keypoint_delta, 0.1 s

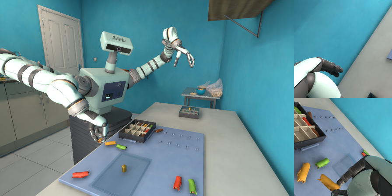R -159 259 446, 1 100 8, 98 1 -20, 2, tips 13 28 104, 13 49 105, 6 37 57. L 208 10 847, 0 100 0, -82 0 57, 81, tips 13 10 103, 18 -89 104, 3 -90 105. Camera 329, 0 24 97, 100 -2 0

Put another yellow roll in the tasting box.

R532499551499500477490500477t502506499i501494498m500500500 L500500499
